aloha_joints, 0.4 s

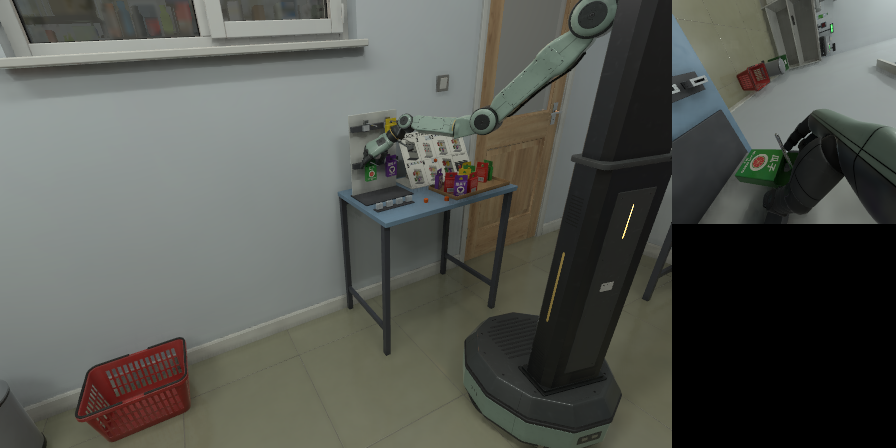R joints -37 37 55 28 -48 -90, 668 516 176, 60 14 -79, -23 97 0, 49, tips 19 10 149, 19 103 150, 8 52 83, -13 49 74. Torso joints 783. Base. Camera -875 985 622, 89 -16 -43, -21 -98 -8
[-0.641, 0.641, 0.965, 0.496, -0.840, -1.578, 0.42, 0.019, 0.010, 0.149, 0.019, 0.103, 0.150, 0.008, 0.052, 0.083, -0.013, 0.049, 0.074, 0.783, 0.000, 0.000, 0.000]

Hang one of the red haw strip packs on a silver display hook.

[-0.645, 0.614, 1.042, 0.473, -0.883, -1.543, 0.38, 0.019, 0.015, 0.149, 0.019, 0.098, 0.150, 0.008, 0.052, 0.089, -0.013, 0.049, 0.080, 0.783, 0.000, 0.000, 0.000]
